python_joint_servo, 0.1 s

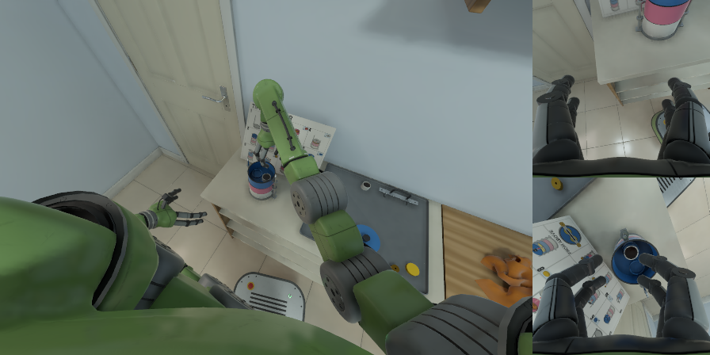R joints -33 36 56 18 59 -149 -42, 547 92 237, -4 -7 -100, -70 71 -2, 50, tips 18 -33 146, 18 33 146, -18 33 146, -18 -32 146. L joints 73 -51 65 91 94 -128 45, 329 376 133, 69 -25 -68, -44 -89 -12, 126, tips 18 74 147, 18 -74 147, -18 -74 147, -18 74 147. Torso joints 754. Base. Camera 102 18 769, 55 12 -83, 21 -98 0
right.servo_j([-0.570, 0.620, 0.975, 0.307, 1.025, -2.596, -0.732])
right.gripper.move(0.050)
right.move_thumb(0.018, -0.033, 0.146)
right.move_index(0.018, 0.033, 0.146)
right.move_middle(-0.018, 0.033, 0.146)
right.move_ring(-0.018, -0.032, 0.146)
left.servo_j([1.267, -0.889, 1.136, 1.592, 1.637, -2.226, 0.793])
left.gripper.move(0.126)
left.move_thumb(0.018, 0.074, 0.147)
left.move_index(0.018, -0.074, 0.147)
left.move_middle(-0.018, -0.074, 0.147)
left.move_ring(-0.018, 0.074, 0.147)
torso.move(0.754)
base.move(0.000, 0.000, 0.000)

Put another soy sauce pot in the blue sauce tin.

right.servo_j([-0.512, 0.554, 1.099, 0.242, 1.009, -2.579, -0.527])
right.gripper.move(0.051)
right.move_index(0.018, 0.033, 0.147)
right.move_ring(-0.018, -0.033, 0.146)
left.servo_j([1.266, -0.887, 1.135, 1.590, 1.635, -2.224, 0.792])
